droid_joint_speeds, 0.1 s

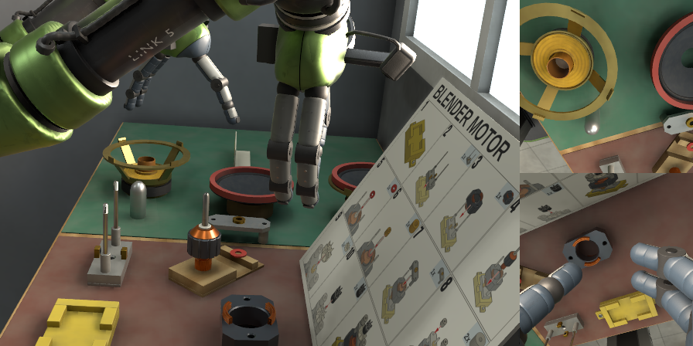R joints 2 36 91 43 -108 124, 658 -169 217, 4 2 -100, -27 -96 -3, 36, tips 0 -27 145, 12 26 147, -12 26 147. L joints 15 6 125 24 -95 151, 503 285 141, 3 0 -100, 92 -40 3, 126, tips 0 88 138, 12 -85 140, -12 -85 141. Torso joints 600. Base. Camera 602 -754 437, 3 94 -35, 100 0 7

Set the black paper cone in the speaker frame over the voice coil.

[0.00, 0.00, 0.01, 0.00, 0.00, 0.00, 0.71, 0.000, 0.000, 0.000, 0.000, 0.000, 0.000, 0.000, 0.000, 0.000, -0.12, 0.41, -0.75, 0.26, -0.01, -0.46, 0.00, 0.000, -0.016, -0.003, 0.000, 0.000, 0.000, 0.000, 0.000, 0.000, 0.000, 0.000, 0.000, 0.00]
